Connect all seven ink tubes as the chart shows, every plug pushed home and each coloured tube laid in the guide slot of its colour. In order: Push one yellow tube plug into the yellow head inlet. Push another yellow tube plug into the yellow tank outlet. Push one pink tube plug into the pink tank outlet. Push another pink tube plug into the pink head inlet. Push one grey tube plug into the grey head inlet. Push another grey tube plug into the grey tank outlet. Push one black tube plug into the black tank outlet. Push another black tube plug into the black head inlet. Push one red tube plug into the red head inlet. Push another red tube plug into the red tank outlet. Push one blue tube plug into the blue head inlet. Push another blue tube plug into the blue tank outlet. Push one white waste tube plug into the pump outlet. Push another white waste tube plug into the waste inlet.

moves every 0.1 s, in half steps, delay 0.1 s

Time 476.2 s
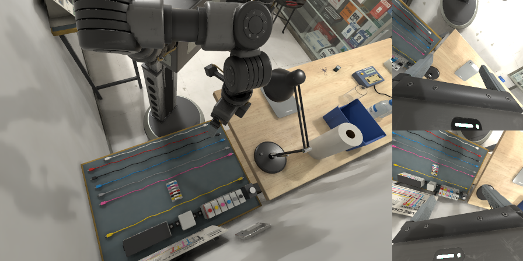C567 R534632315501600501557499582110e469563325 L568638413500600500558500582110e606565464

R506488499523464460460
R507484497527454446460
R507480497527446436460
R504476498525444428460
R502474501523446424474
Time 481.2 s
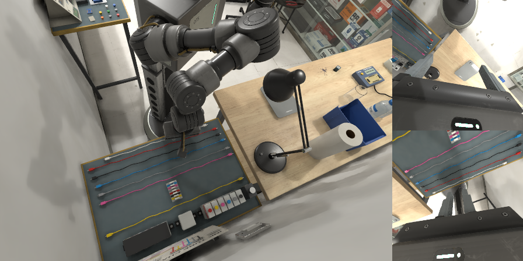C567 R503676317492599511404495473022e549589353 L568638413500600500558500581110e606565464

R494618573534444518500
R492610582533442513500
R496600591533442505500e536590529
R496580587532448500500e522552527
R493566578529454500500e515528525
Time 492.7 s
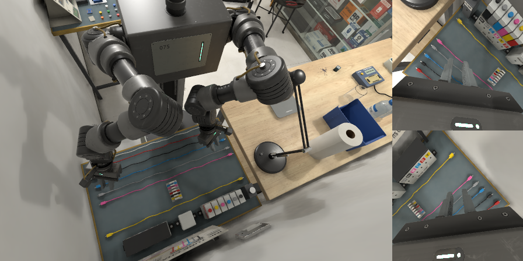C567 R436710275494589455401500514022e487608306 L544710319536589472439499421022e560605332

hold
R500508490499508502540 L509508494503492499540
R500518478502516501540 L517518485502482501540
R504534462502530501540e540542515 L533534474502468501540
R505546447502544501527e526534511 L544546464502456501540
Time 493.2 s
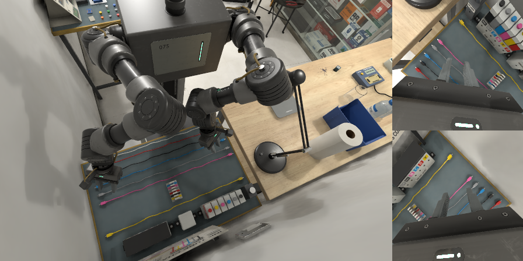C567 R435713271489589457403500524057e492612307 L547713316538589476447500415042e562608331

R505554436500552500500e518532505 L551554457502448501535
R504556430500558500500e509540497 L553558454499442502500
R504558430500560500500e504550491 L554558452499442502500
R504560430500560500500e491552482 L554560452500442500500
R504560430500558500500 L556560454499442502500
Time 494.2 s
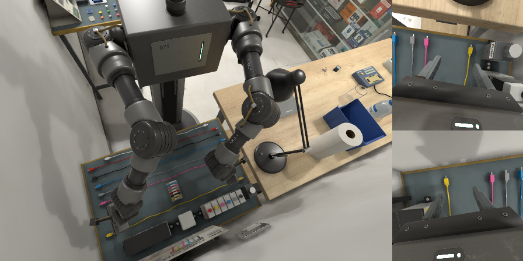C567 R437740239461590483459500591069e482635297 L572740295540590516535501407077e567640327

R503514485500514500500e487530494 L512514489
L507504497498496499500
L500500500498500499500
hold
hold
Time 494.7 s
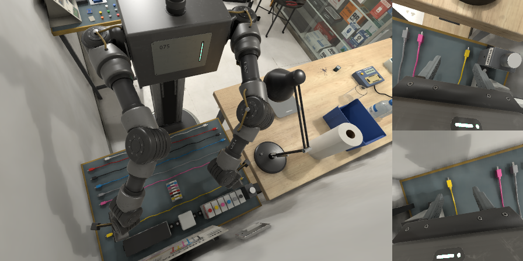C567 R438742238460590485465499594069e480639297 L574742294539590518541501409077e565644327

L500500500
R498500499500498500496 L502500501500500500497
R494506498 L508506503500500500497
R487514494 L513514506
R478526490498498499500e486536495 L522526510
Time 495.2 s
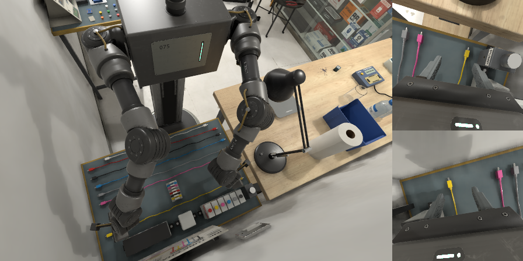C567 R437743237460590485464499593065e480640297 L574743294539590518541500409074e566644327

R472536488 L526536511
R474540489 L526538511e523530509
R480536491500498500500e478542497 L522536507e519534508
R486526495e488536499 L513526506e510522507
R494518498 L507518505500502500500
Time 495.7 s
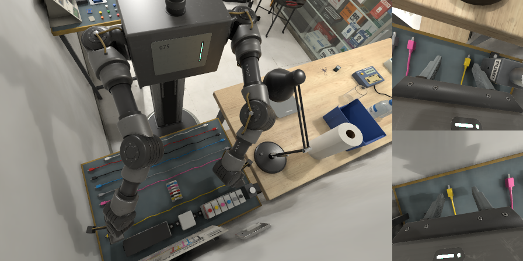C567 R431752235460591484463500593065e475651295 L580752297539591518541501409074e570651329

L503508502
hold
hold
R500500500500500500460 L500500500500500500460
R500500500500500500460 L500500500500500500460
R500500500500500500460 L500500500500500500460
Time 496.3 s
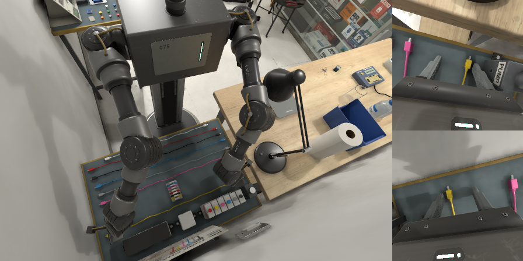C567 R431753234461591484463500593064e474652295 L580753297539590518540501409074e570652329

R499500502500500500460 L500498500500500500460
R499500502500500500465 L500498500500500500460
L500500500500500500463
hold
hold
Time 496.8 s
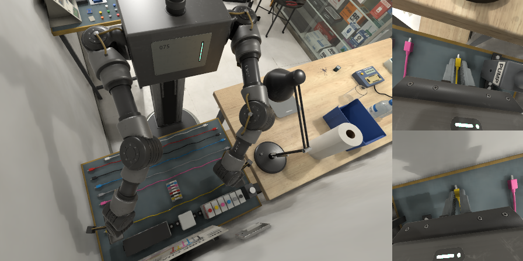C567 R431753234461591484463500593011e474652295 L581753297539590518540500409011e570652329

hold
hold
R500488500 L500490500
R500476500 L500476500
R500454500 L502454501
R499440502 L502442504
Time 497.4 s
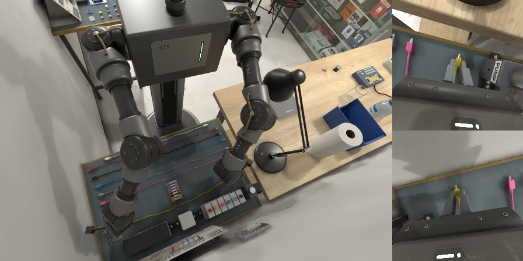C567 R431749234461591484462500593011e476649295 L580749297539590517540500408011e572648329

R495438507 L500438510500502500500
R491448513500498500500 L495448514500504500500
R488468518 L493466517
R486482517 L491484516500502500500
R492494512 L495496511
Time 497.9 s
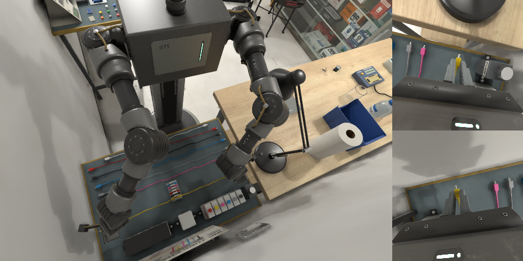C567 R429738237461591483461500592011e480640296 L579738300539591516538500408011e578638329

hold
L501500503
hold
hold
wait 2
R498508499 L500506500
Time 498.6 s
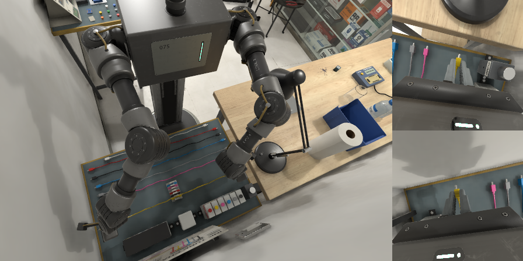C567 R428738238461591484462500592011e480640297 L579738300539591516538500408011e578638329

R498516499 L500516500
R500530500 L500530500
R500538500 L500538500
R500544500 L500544500
R502542501500498500500 L498542499500502500500
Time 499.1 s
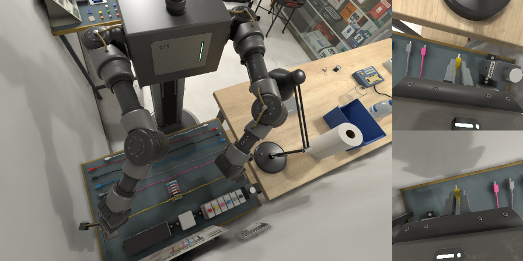C567 R428744238461591484462500592011e478645296 L579744300539591516538500408011e576644329

R505530503500494500500 L494530498500506500500
R511514505500488500500 L489514495500512500500
R520492506499478502500 L481494492500522500500
R528478509500468500500 L475480487502532501500
R535466509500458500500 L471466482502542501500
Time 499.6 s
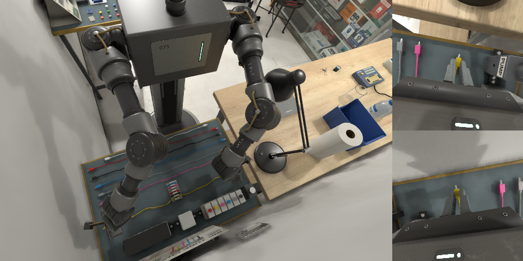C567 R431748238462590480452500588011e482647299 L577748299541590513528501404011e573645328

R537458506500450500500 L470458480504550501500e480446494
R537460503500442500500 L465460473506558502500e480450494
R532468500500440500500 L457466468507560500500e479472495
R528480498500438500500 L446480463506562499500
R527490492500438500500 L441490459504562498500e467498495
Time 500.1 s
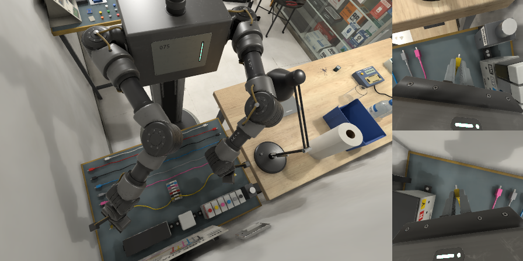C567 R439740240475590465419500558011e491643304 L568739293542591498484505401011e568636327

R526498491500438500500e500504500 L436496456504562498500e472512498
R523498491501438498500e485502490 L436496456504562498500e479516498
R523498491501438498500e480502486 L436498456504562498500e479518498
R525498493500438500500e475504483 L436498456504562498500e478520500
R525500493500438500500e472508484 L434498455505562496500e483520500
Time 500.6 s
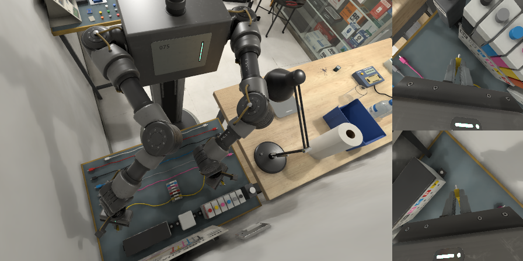C567 R445739237496591458400500510011e489645302 L553739282538590480437510423011e562640327

R523498491500440500500 L437500457503562495500e489522502
R520502492501446498500 L445504460501556496500e492524502
R520510492501454498500 L456510465499544497500e492524502
R513520492500470500500 L474518475501528498500e493526503
R510526492500484500500 L490524483500516500500e501530503
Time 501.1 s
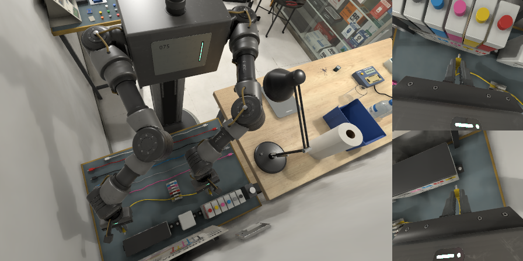C567 R450739236513591460405500469011e483647299 L540739273530590468411514456011e559644327

R506524492 L501526491e505530503
R506516492 L507520493e503524502
R505510493 L507510493e503514502
R503504492 L504502491
R505500486 L505500486
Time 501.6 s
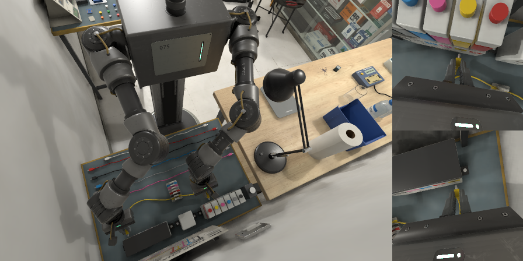C567 R452744233516591461408500462011e480651298 L540744270528590466408514462011e559650328

R507500483 L506500485
R507500478 L509500480
R510500475 L511500476
R512500472 L512500472
R511500469 L513500470
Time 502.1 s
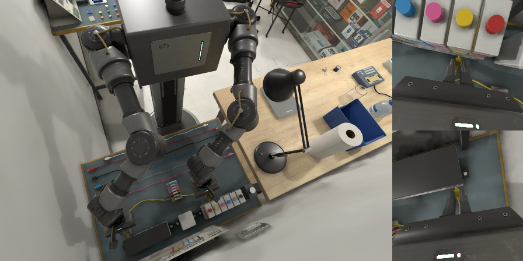C567 R453744231516591462407500462011e478651297 L540744268527590467408514462011e558651328

R510500471 L513500470e497508501
R509500477 Le506510502
R506500480 L508500481
R505500486 L506500487
R502500494 L505500493
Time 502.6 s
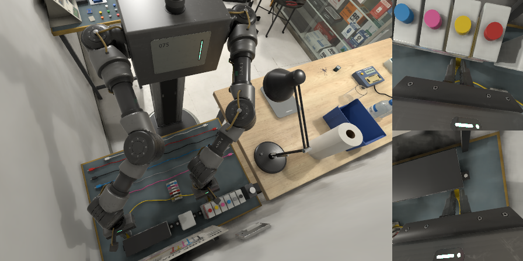C567 R453744230515591462407500462011e477651297 L541744267527591468408514463011e557653329

R501500498 L501500498
R501500498 L503500499
L503500499
hold
hold
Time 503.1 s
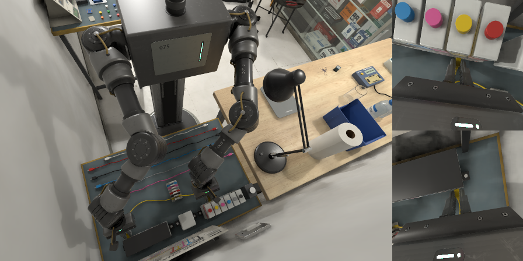C567 R453744230516591461407500462011e478651297 L541744267527590466408513462011e559652328

R501500498498500499510 L503500499501500498510
R501500498500500500508 L503500499501500498508
hold
hold
hold
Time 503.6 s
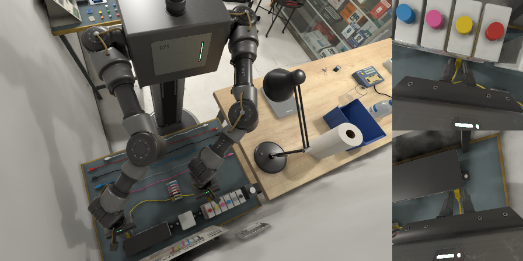C567 R453744230516591461408500462019e478651297 L541744267528590466408514462019e559652328

hold
hold
hold
R500496500 L499496502
R501490503 L499492502
R496480509500502500500 L497482508499498502500
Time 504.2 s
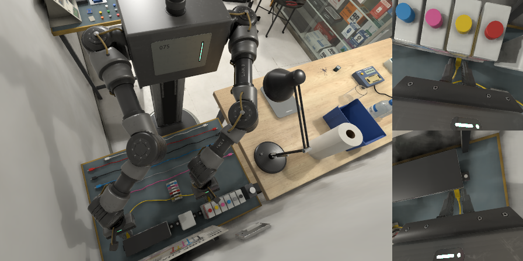C567 R453744230516591461407500462019e479650297 L541744267528590466408514462019e559652328

R492472519500506500500 L496472519499492502500
R483466532503518502500 L498464538499482502500
R473466550508530503500 L504466561499470502500
R465472561511544502507 L509472579498458503507e518478498
R459478567513552502500 L517478589497450505500e517468497
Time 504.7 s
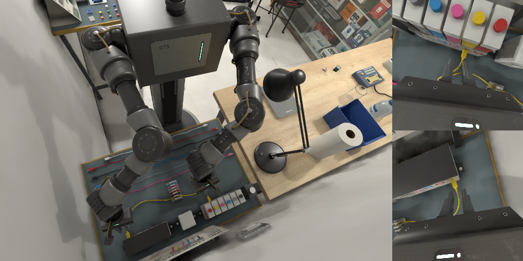C567 R449737237509592462403500475019e483646299 L541737275531590469414512450019e562648328

R460486562512556501500 L523486586498444503500e507462497
R463496554509558501500 L528496580498442503500e504470498
R468504543504558501500 L531504568498442503500e499478497
R473512535503558499500 L537512559498442503500e499480497
R474514531500558500500 L539514556499442502500e503482499
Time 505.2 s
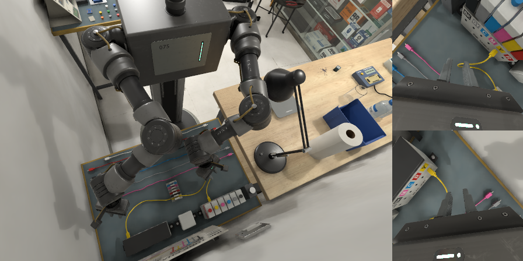C567 R440736250493594468403500522026e490641303 L547735294539590482445507417026e565641327

R474514531500558500500 L539512553497442501500e503482499
R474514531502558501500 L538514555497442501500e506484499
R472510530500558500500 L539512553497442501500e508480498
R474514531500558500500 L538514555497442501500e516486501
R472512530499558502500 L539512553496442499500e526494501
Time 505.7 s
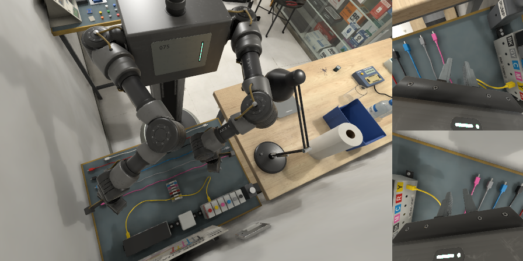C567 R433739258478595476428501569026e493642305 L557739308543590501495504400026e567636327

R475514529501556503500 L538514555496444499500e537506503
R476512527500554500500 L535512551496446499500e537502503
R480510522500546500500 L529510542497454501500e531496504
R485510519500534500500 L522510532498466499500
R490504510500520500500 L512504518500480500500
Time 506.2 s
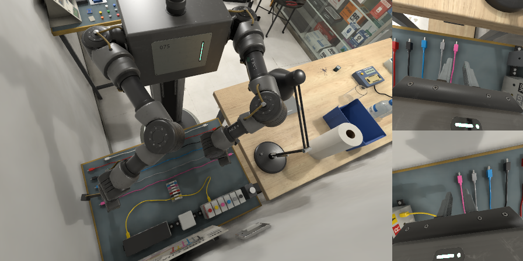C567 R428742264470594487461500592026e491642304 L565742319540591515535500406026e575636328

R494500505500510500500 L505502511
hold
L500500500500500500500
R500500500
L500500500
R494508498501498503500 L505506503
R488514497498498506500 L513514506
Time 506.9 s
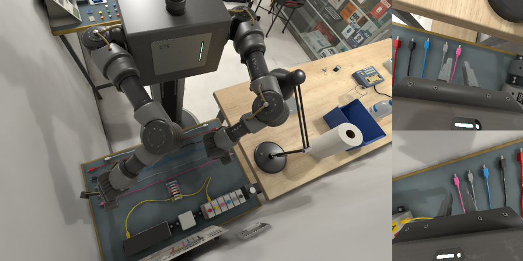C567 R428742265469594488465500594026e491642303 L565742320539591517539500408026e576637328

R478526493495498511500 L524526511500502500500
R474534489494496513500 L529534510
R475538490497496512500 L529538510
R478536493497498508500 L520536509500502500500
R486526495 L511528505
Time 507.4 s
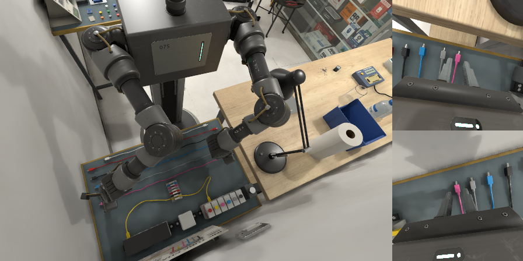C567 R423749263462591485463500593026e490650304 L570748322539590517538500408026e580641329

R491518499499500502500 L505518503
R497508498 L502508501
hold
hold
hold
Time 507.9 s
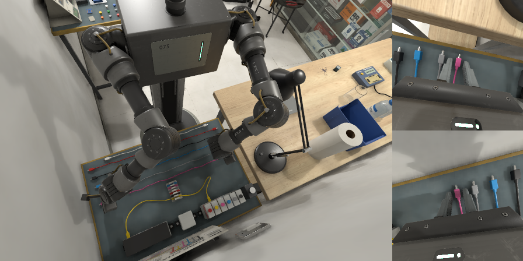C567 R421753262460591485463500593026e489654304 L572753323539590516537500407026e580645330

R502500501500500500474 L500498500500500500474
hold
hold
hold
hold
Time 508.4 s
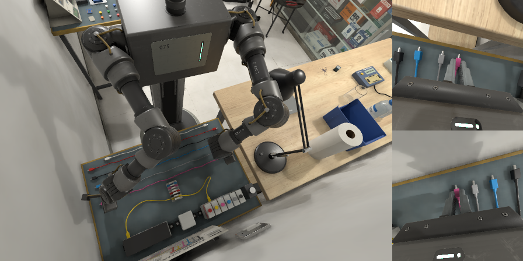C567 R421753262460591485463500593011e489654304 L572753323539590516537500407011e581645330

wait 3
R500488500 L500490500
R500474500 L500476500
R498454499 L502456501
R498442499 L502442501e510450500
R501438488 L504438491e507446500
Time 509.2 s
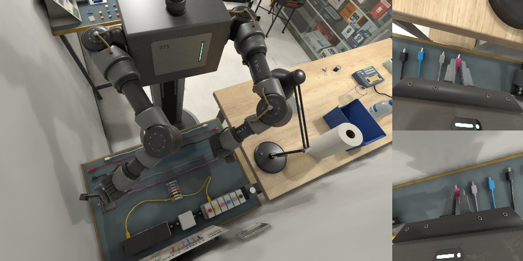C567 R421747262461591484463500593011e490651304 L572747323539591516537500407011e582641330

R503446475 L505448479500498500500e503452499
R506466456500498500500 L509466462
R510486444 L510486451
R510498446 L509496455
R508498460 L507500466
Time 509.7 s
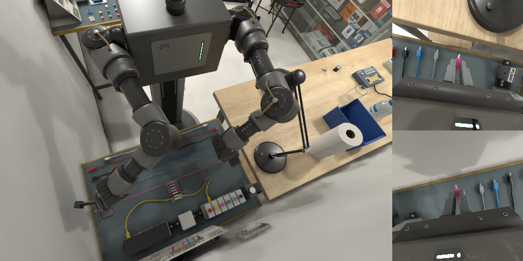C567 R423738252461591484462500593011e488643302 L574738314539591516538500407011e581632329

R505498479 L504500483
R502498494
hold
hold
hold
